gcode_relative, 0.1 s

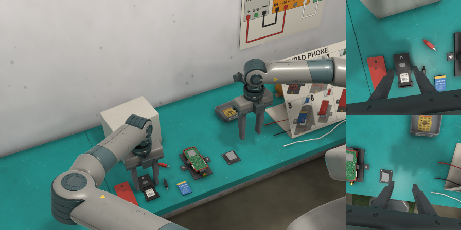R 644 -75 94, 0 0 -100, 7 -100 0, 56. L 622 324 22, 0 0 -100, 7 -100 0, 59. Camera -277 481 1097, 73 -22 -65, -33 -94 -6

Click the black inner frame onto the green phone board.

T2 G91 G1 X-0.1 Y-0.2 Z-0.7
